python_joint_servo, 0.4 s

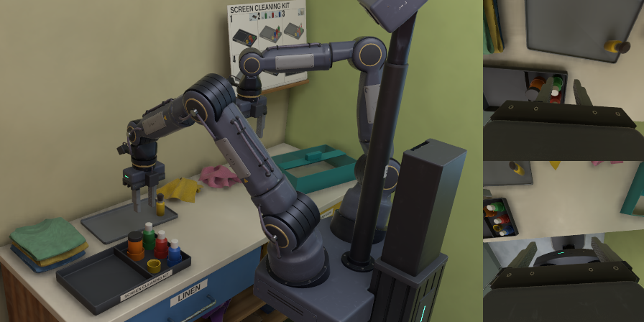R joints -52 27 -10 85 -10 83 45, 377 28 292, 0 0 -100, 0 -100 0, 110. L joints 5 31 -3 90 -22 59 5, 499 296 114, 0 0 -100, 1 -100 0, 40. Torso joints 502. Base. Camera -549 1070 854, 61 -68 -41, -72 -69 7
right.servo_j([-0.903, 0.473, -0.174, 1.477, -0.180, 1.440, 0.783])
right.gripper.move(0.110)
left.servo_j([0.082, 0.537, -0.049, 1.571, -0.384, 1.025, 0.085])
left.gripper.move(0.040)
torso.move(0.502)
base.move(0.000, 0.000, 0.000)

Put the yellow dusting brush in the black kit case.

left.servo_j([-0.019, 0.654, -0.035, 1.451, -0.381, 1.065, 0.191])
